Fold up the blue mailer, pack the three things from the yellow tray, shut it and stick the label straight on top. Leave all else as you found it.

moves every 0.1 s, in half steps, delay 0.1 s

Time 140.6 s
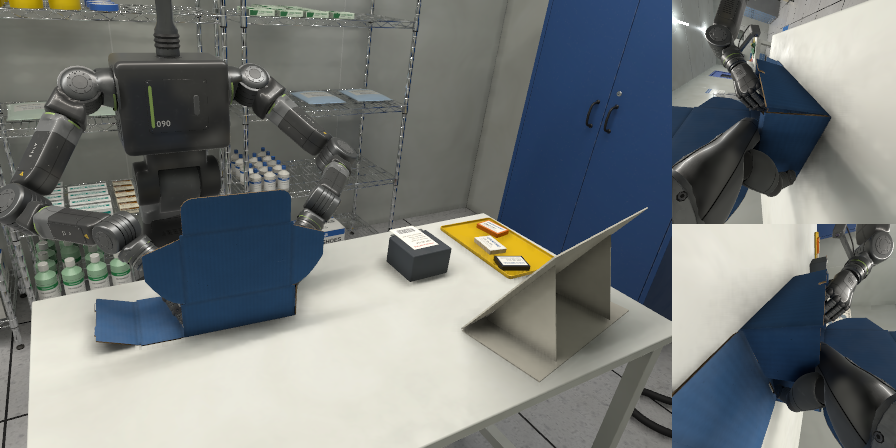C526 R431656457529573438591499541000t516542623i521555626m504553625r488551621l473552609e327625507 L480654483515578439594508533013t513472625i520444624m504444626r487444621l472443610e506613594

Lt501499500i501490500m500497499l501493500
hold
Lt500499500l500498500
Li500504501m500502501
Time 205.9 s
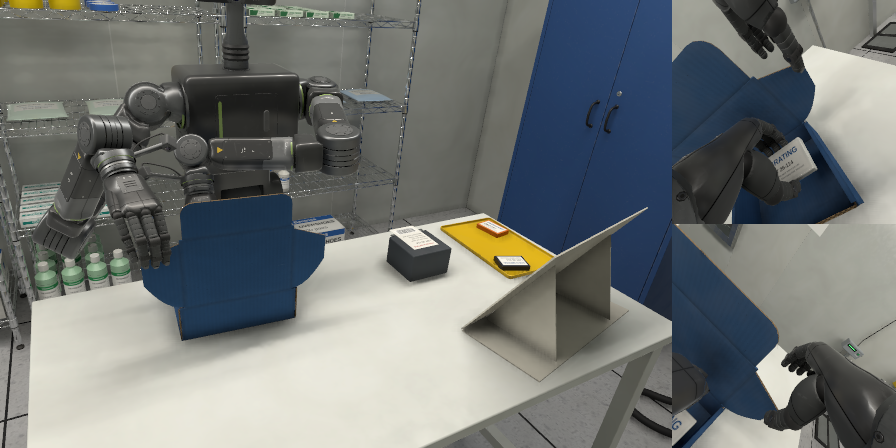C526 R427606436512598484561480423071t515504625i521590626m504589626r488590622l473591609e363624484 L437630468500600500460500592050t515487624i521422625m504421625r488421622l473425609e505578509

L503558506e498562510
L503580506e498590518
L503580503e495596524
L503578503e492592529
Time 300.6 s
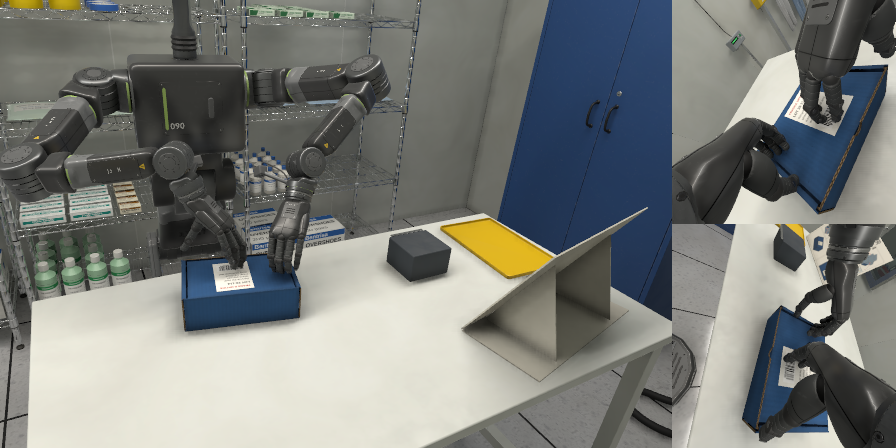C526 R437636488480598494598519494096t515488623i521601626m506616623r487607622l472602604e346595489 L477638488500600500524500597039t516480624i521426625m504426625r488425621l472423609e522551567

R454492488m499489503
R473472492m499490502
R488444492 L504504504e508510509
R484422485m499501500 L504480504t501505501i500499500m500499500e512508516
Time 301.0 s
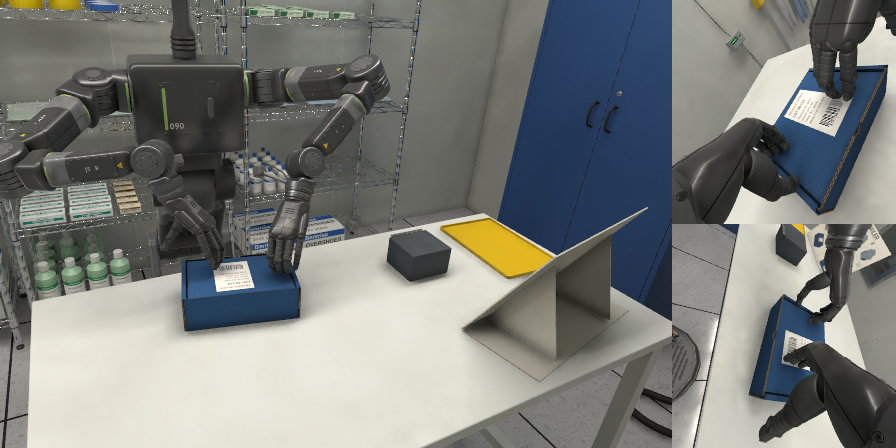C526 R428634486480598494598520494096t515488623i521602626m505605626r487607622l472602604e338593490 L477638487500600500524500597040t515481625i521426625m504426625r488425621l472423609e522551567

R470418473 L518452511t500512500i500493500m500494500r500494500l500495500e525510539
R452424462m500503500 L537428523t500513499i500488500m500488500r500488500l500488500e534498564
R455448468 L553424538t500513499i500484500m500484500r500484500l500485499e535492577
R473474482m500501499 L558422540t500513500i500483500m500483500r500484500l500485496e526482573
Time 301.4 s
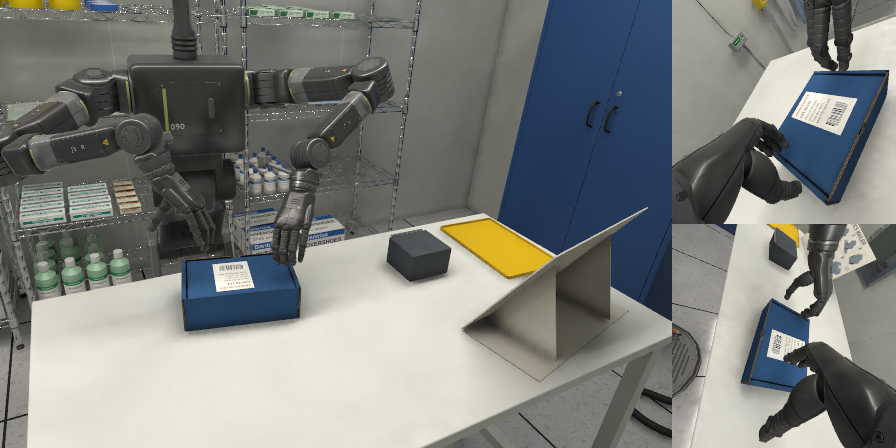C526 R423620481479598494598521494096t515488623i521602626m504606626r487607622l472602603e334586488 L481631489500600500524500597056t515491625i521419625m504420625r488419621l472417609e526552574

L543442529500500500500t500515500i500486501m500483500r500483500l500487495
R500500500 L523470514t500513499i500486499m500485500r500485500
Lt500508498l500493496
Ll500495497
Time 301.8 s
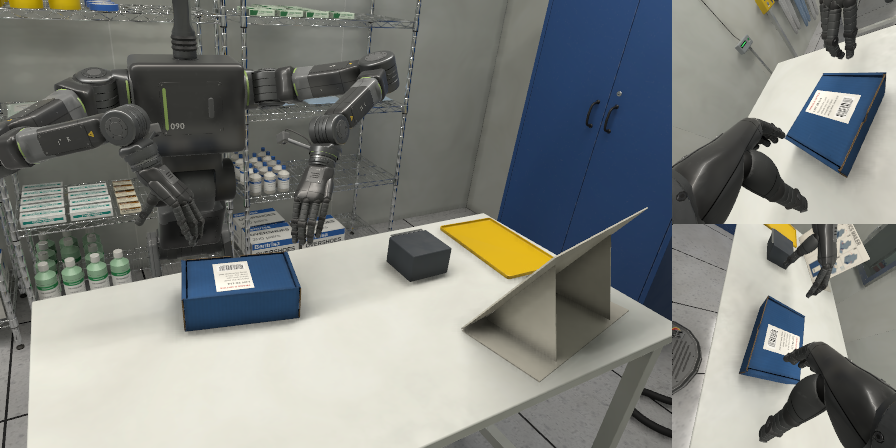C526 R419617478479598494598521494096t515488623i521602626m504606625r487607622l472602603e332584489 L489620495500600499524501597092t515507625i521400626m504400626r488399622l472402606e530549586

hold
Ll499496498
hold
R497498503 L500496503
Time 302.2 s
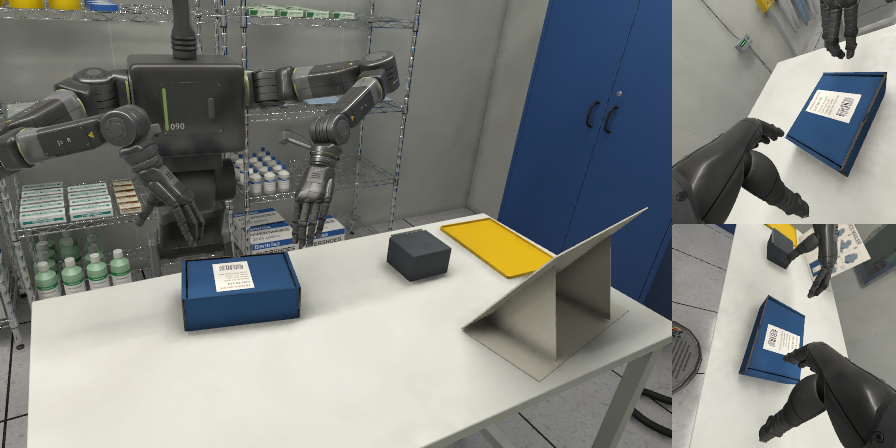C526 R420617478478598495598521494096t515488623i521602626m504606625r487607622l472602603e332584489 L490620495500600500524500597096t515512623i521396625m504394626r488393622l473399604e530549585

hold
hold
hold
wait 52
R491496502 L501496507
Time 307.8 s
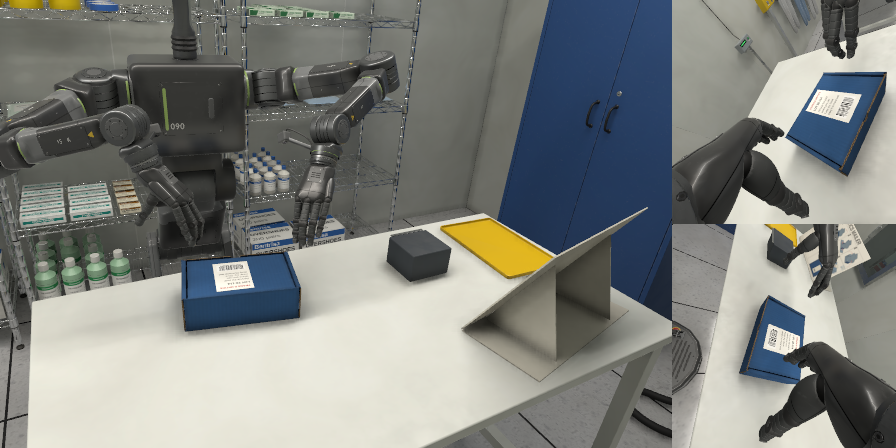C526 R419617478478598495598521494096t515488623i521602626m504606625r487607622l472602603e332584489 L490620495500600500524500597096t515512623i521396625m504394626r488393622l472396602e530549586

R457482504 L518482532
R418466505 L538466563
R392456506 L551454583
R389456509 L551454589
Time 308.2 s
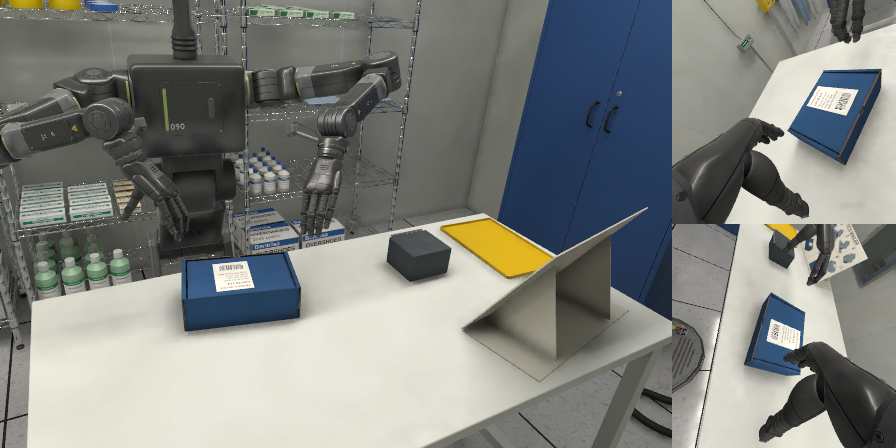C526 R410613478479598494598521494096t515488623i521602625m504606625r487607622l472602603e325583490 L495616502500600500524500597096t515512623i521396625m504393626r488393622l472396602e532550593

R389458506 L554456586
R398460504 L550460579e504522596
R433474501 L533474551
R472488501
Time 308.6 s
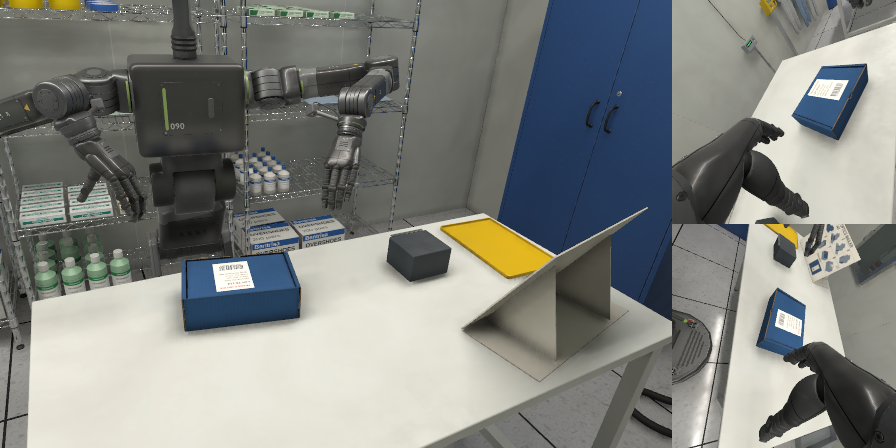C526 R391606480479598494598521494096t515488623i521602625m504606625r487607622l472602603e307579499 L504608516500600499524501597096t515512623i521396625m504393626r488393622l472396602e535554614

R496498498 L501498501
hold
hold
hold
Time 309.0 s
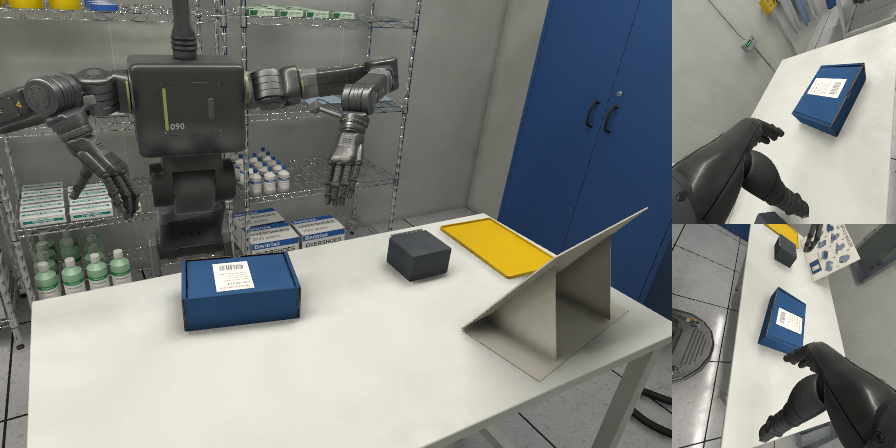C526 R388605480479598494598521494096t515488623i521602625m504606625r487607622l472602603e304578500 L506607519500600500524500597096t515512623i521396625m504393626r488393622l472396602e535555617

hold
hold
hold
L500498500
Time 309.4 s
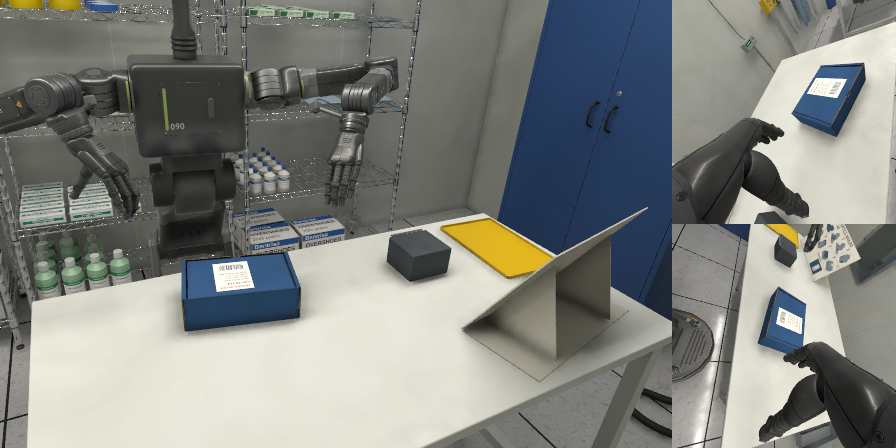C526 R388605480479598495598521494096t515488623i521602625m504606625r487607622l472602603e304578500 L506607519500600500524500597096t515512623i521396625m504393626r488393622l472396602e535555617

hold
hold
hold
hold
